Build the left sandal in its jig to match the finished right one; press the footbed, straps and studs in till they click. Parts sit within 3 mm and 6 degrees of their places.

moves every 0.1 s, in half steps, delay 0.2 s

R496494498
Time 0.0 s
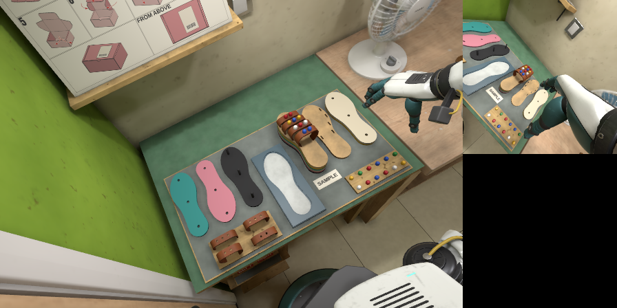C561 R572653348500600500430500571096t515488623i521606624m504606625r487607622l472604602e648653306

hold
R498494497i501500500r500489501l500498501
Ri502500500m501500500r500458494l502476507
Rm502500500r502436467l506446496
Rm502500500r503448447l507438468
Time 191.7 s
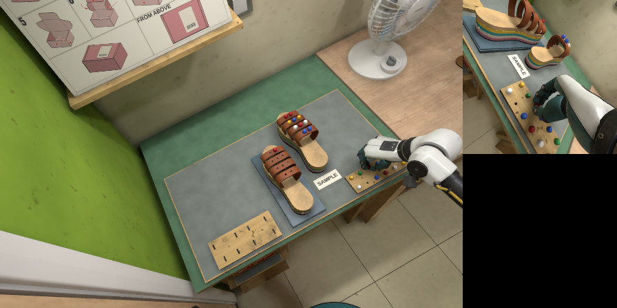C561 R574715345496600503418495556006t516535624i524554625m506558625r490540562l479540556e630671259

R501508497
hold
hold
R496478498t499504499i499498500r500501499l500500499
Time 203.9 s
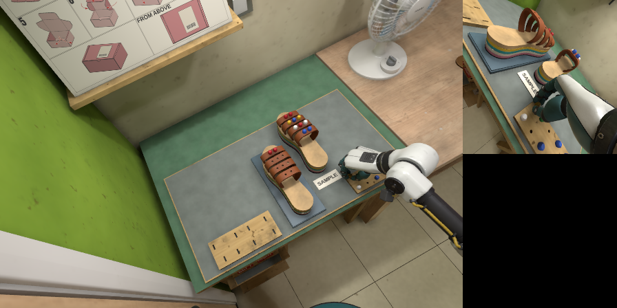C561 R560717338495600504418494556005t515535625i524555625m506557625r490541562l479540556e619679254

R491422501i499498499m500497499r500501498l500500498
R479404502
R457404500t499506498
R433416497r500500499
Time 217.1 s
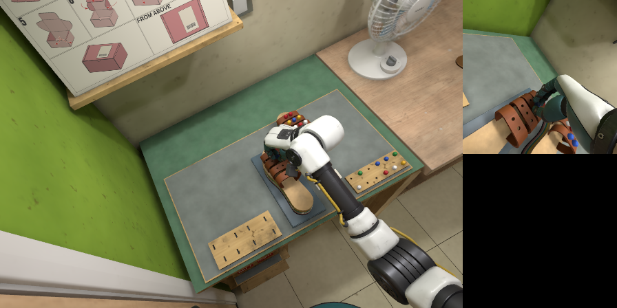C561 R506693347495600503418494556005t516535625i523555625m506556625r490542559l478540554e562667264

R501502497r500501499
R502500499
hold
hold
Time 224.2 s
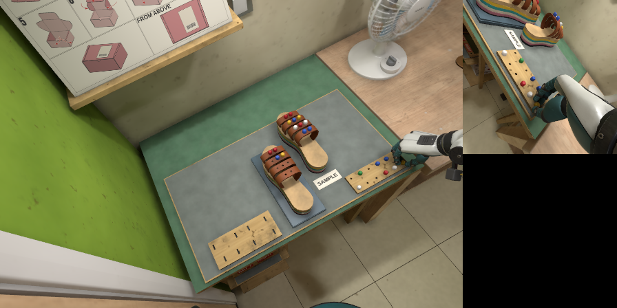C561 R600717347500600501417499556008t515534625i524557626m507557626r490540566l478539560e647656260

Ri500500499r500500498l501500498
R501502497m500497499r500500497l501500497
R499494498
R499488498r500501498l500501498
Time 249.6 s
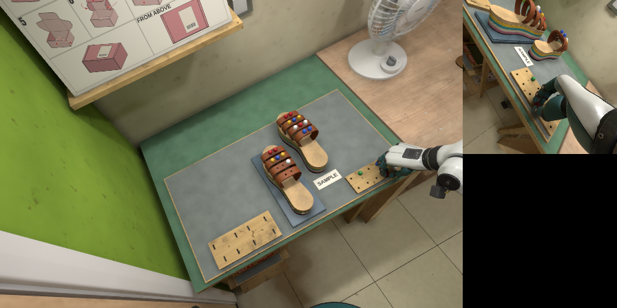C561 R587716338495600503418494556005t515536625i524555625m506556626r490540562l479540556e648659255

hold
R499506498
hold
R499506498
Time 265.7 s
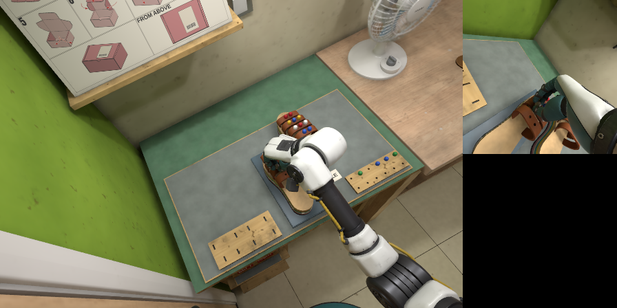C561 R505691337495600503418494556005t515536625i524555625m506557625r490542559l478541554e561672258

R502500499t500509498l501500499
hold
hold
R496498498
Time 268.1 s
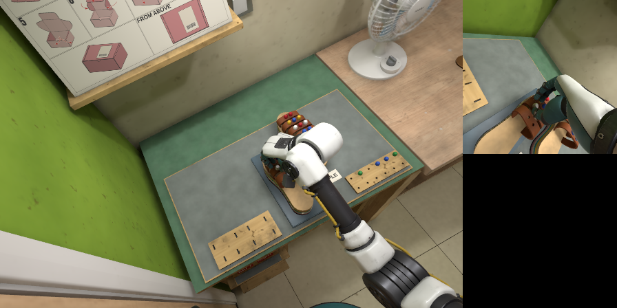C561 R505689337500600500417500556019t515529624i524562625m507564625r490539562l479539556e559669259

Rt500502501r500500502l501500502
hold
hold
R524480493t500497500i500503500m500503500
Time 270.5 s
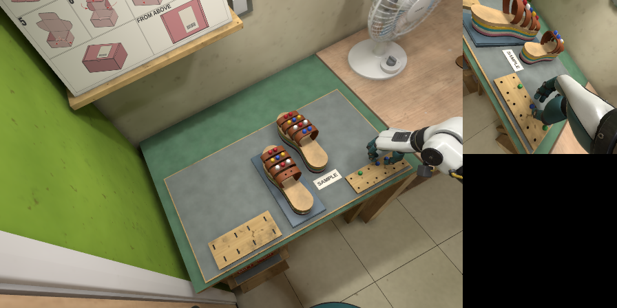C561 R582711347500600500417500556020t515530625i524564625m506564626r490540566l479539560e635665262

R499510498
R497522499
R497528499
R497526499t500505500i500495500m500494500
R499518498
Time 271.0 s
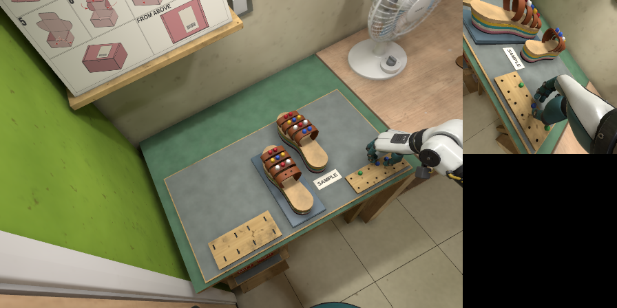C561 R582715348500600500417500556020t515530625i524564625m507564626r490540566l479539560e633667262

R498512497t500505500i500495500m500494500
Rt500505500i500495500m500494500
R499504498500502500500t500506500i500495500m500494500
R499504498t500502500i500495500m500499500
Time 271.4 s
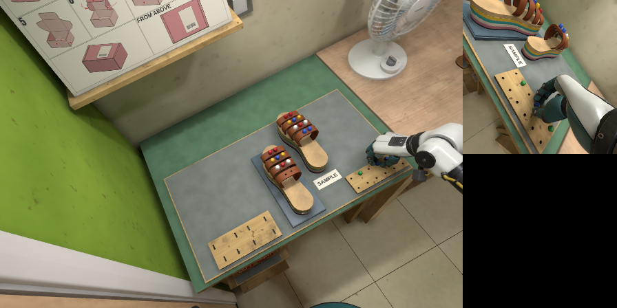C561 R582717348500600500417500556009t515534625i524558625m507558626r490540566l479539560e632668261

Ri499494500m500500499
Rt500507498i499499499m499496498
R499502498t501508498m499494498r500500498l500500498
R499496498m500495499r500500497
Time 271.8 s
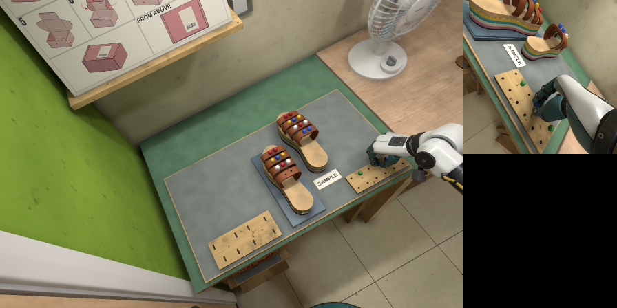C561 R582717348500600500418500557006t515534625i524554626m507557626r490540566l479539560e632668261

R499490498i500499500l500500497
R498486497t500507498r500501498
R498486497
R496492501503500505500
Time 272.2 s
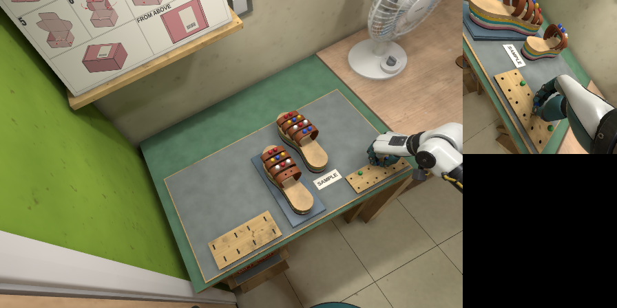C561 R582716348500600500418500557006t516535625i524555625m507556627r490540563l479539557e632668261

R496496505507500510500
R499504506507500507500
R499508503
R499510498501500502500
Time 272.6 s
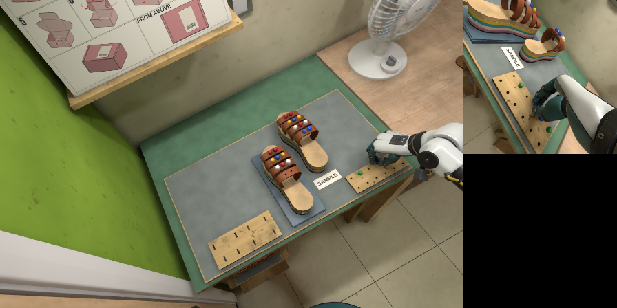C561 R581716349496600503418495557005t516535625i524555626m507556627r490541562l479539556e634667261

R498510497t498506499i499498499r500500499l500501499
hold
R499506498
hold
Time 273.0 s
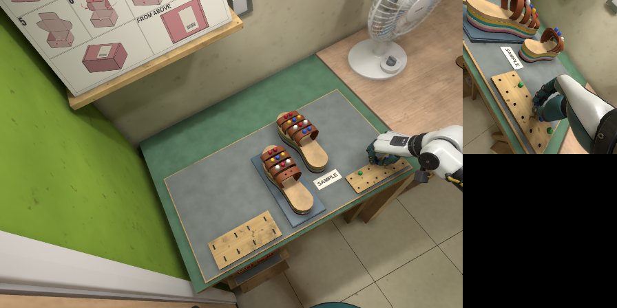C561 R581717349495600504418493557005t515535625i524555625m507556626r490541562l478540556e633667261

hold
R499506498
R499508498
hold
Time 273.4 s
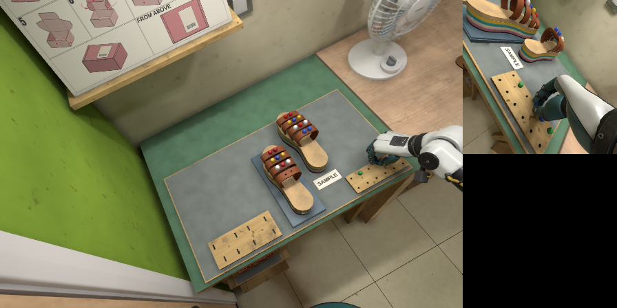C561 R581717349495600504418493557005t515535626i523555625m507556626r490541562l478540556e633667261

hold
R499510498
R499512498
hold
hold
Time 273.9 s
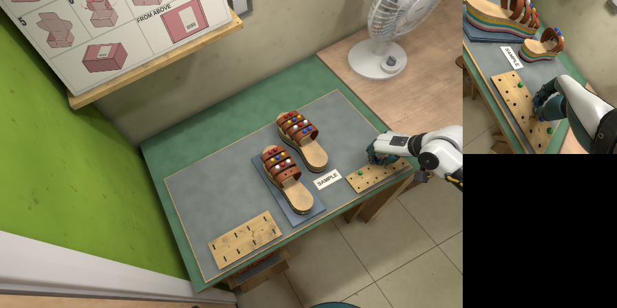C561 R581717349495600504418493557005t515535626i523555625m507556626r490541562l478540556e633667261

R498486497t499508497r500500499
R492458496t499509497m499495498l501500499
R472422494r500501498
R451404487i500497499l500500499
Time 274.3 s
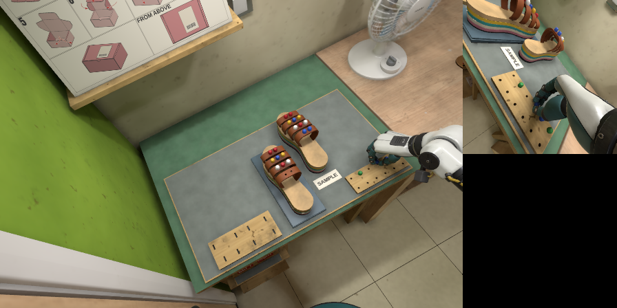C561 R581714349495600504418494557005t514535625i524555625m507556626r490541561l478540555e635666261

R426408479
R409424474l500500499
R396446470r500500499
R389456470
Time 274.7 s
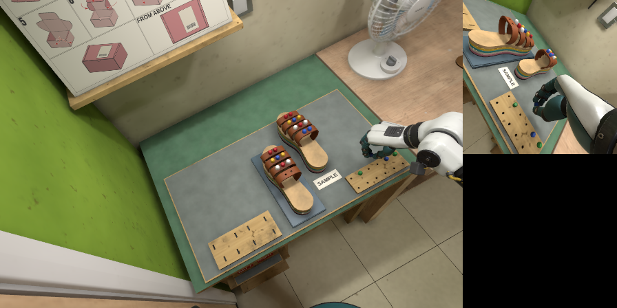C561 R571699346495600504418493557005t514536625i524555625m506556626r490542560l478540554e633665263

R389462470
R388462469
R388464469
R388468469
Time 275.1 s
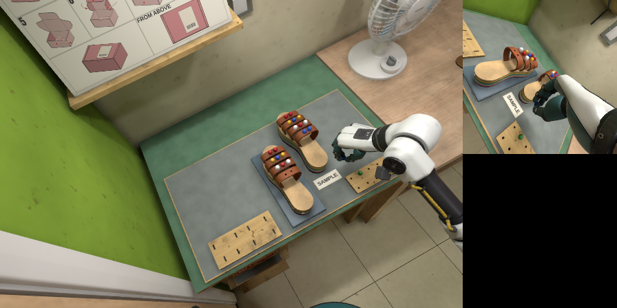C561 R546689340495600504418494557005t514536625i524555625m506556626r490542559l478540554e605676263

R386476470
R390488472
R407500480
R432510488
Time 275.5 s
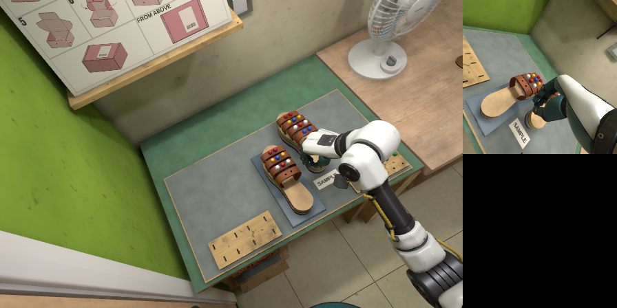C561 R523685335495600504418494557005t514536625i524555625m506556626r490542559l478540554e577677259

R462510494
hold
hold
hold
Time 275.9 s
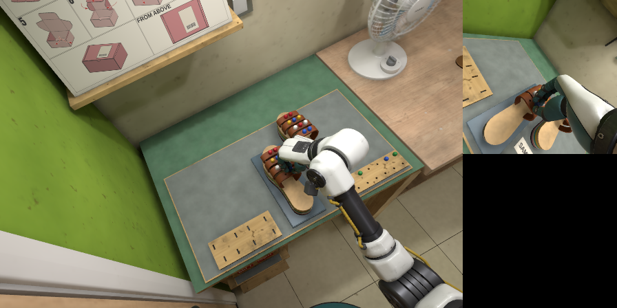C561 R514687333495600504418494557005t514536625i524555625m506556626r490542559l478540554e568676256

hold
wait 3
R502496496
hold
hold
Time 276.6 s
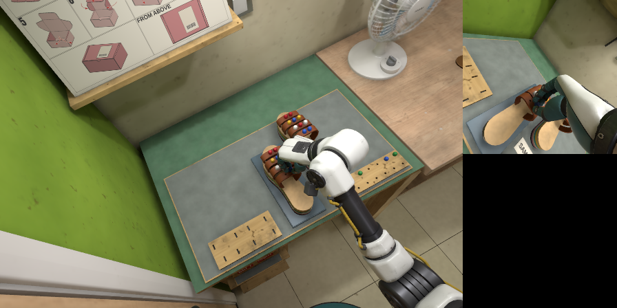C561 R514687333495600504418494557005t514536625i524555625m506556626r490542559l478540554e568676256

hold
R499498496499498498500i499497499m500494497
R501500494m500493497l500501499
R502502496r500501499
hold
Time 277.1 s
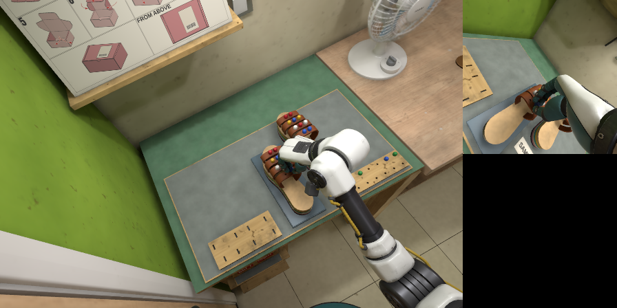C561 R514687333495600503418494556005t514536625i524555625m506556626r490542559l478540554e568676256

R502500499t500509497
hold
R499498498
R496498498
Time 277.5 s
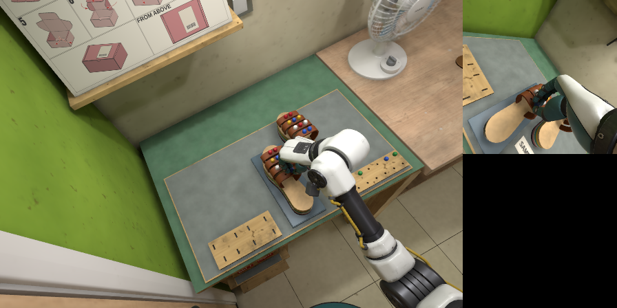C561 R515688333496600503418495556005t514535625i524555625m506556626r490542558l478541553e569676256

R495498496
hold
R500496493
R502496492
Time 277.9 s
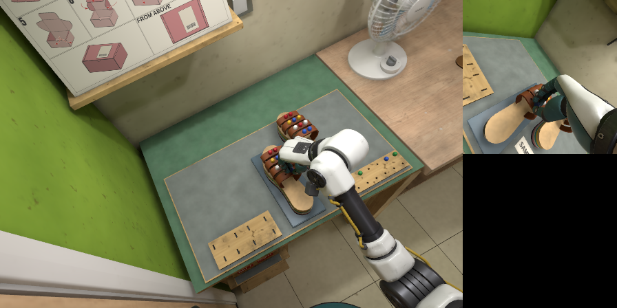C561 R514688333496600503418495556005t514535625i524555625m506556626r490542558l478541553e568676256

R504498495
R503498498
hold
R500498500
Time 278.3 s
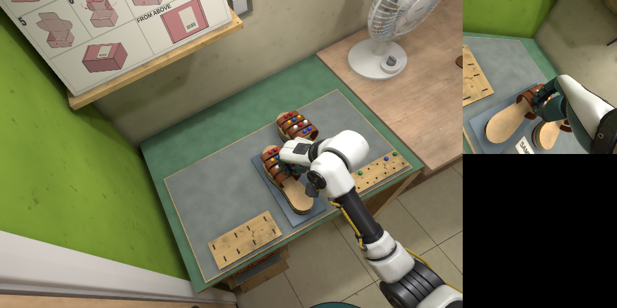C561 R515688333495600503418494556005t514536625i524555625m506556626r490542558l478541553e569677256

R499498498
Rt500507498m500495497r500500499
Rt500502499i500499499m500498499r500500499
Rt500499500i500501500m500501500r500500501
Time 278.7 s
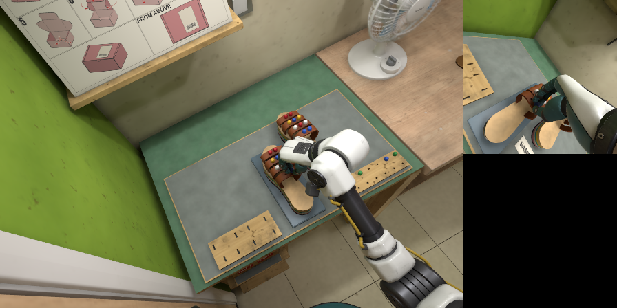C561 R515688333496600503418495556005t514536625i524555625m506556626r490542558l478541553e569677256

R498496497t500497500i500504500m500503500r500500501
R498494497t500495500i500506500m500505500
R498488497497500495500t500495499i500507500m500508499r500500502l501498502
R497480495493500490500t500498499m500505499l500499504
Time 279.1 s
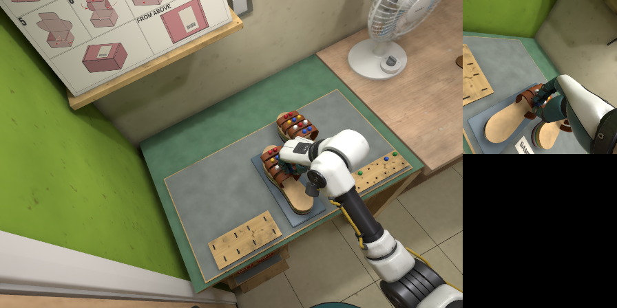C561 R515688333496600503418495556009t514533625i524557625m507558626r490542558l478541553e568676256

R497482495494500492500t501500500m500502500r500497504
Rt501501500i499500500m500499500r500498504l500500502
Ri500499500r500499504l500500502
Rt500501500r500501503
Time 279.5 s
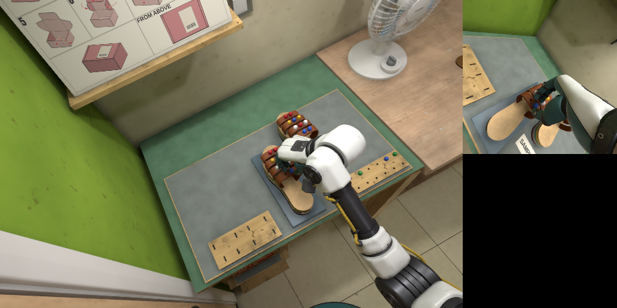C561 R514686333500600500417500556018t515530624i524563625m507564626r490541562l478540556e566674258

Rr500500502l500500502
hold
hold
R524484501t500497500i500503500m500503500l501499501
R553476503
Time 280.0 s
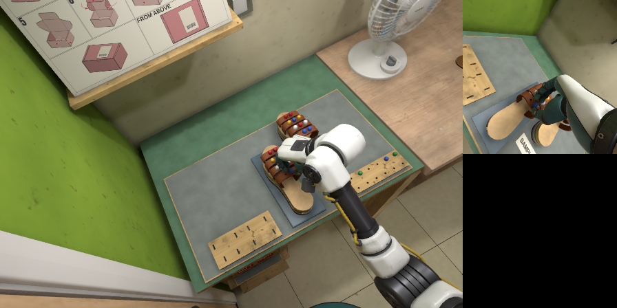C561 R515686333500600500417500556016t515531624i524562625m507563625r491540565l478540558e566674258

R585484513
R603504518
R613518526
R611522527
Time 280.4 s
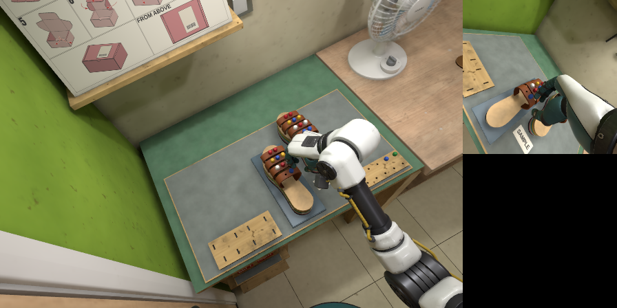C561 R526684335500600500417500556022t515528624i524565625m507565625r491540566l479539559e580676262

R610526528
R609526526
R609526526
R609526526t500502500m500499500
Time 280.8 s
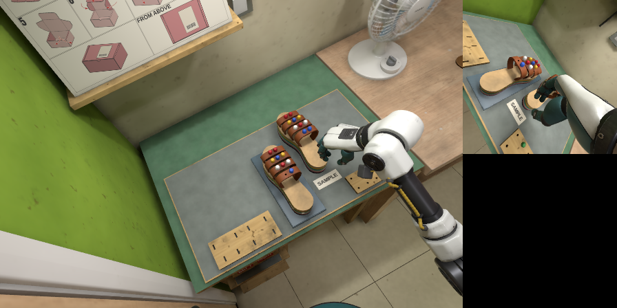C561 R549689341500600500417500556022t515528624i524565625m507566625r491540566l479539559e607674266

R607532527t500501500i500499500
R603538525t500501500
R598550524
R588560521
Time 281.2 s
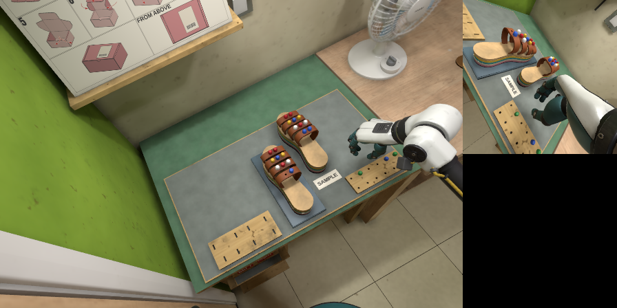C561 R571696347500600500417500556020t515529624i524564625m507565625r491540566l479539559e630665266

R569562517
R547552512
R522530504502500499500
hold
